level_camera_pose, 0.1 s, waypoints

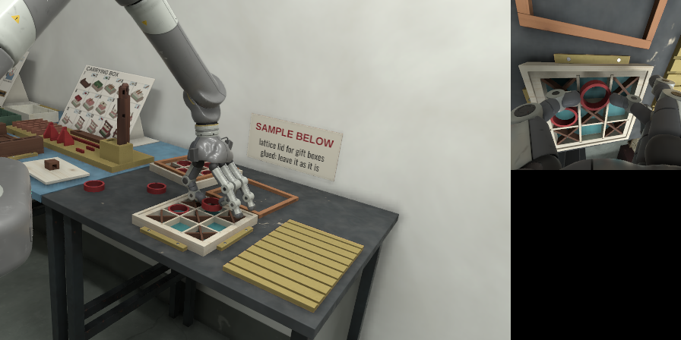R -64 410 935, 16 98 -11, 83 -19 -52, 46, tips 0 -37 158, 30 99 174, 0 32 160, -30 100 174. Camera 447, 4 31 95, 99 -11 0
R484602484516598489583481448046t500500500i500500500m500500500r500500500

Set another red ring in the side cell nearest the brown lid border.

R485604484505599486584488447031t500504499m500494498r500501500
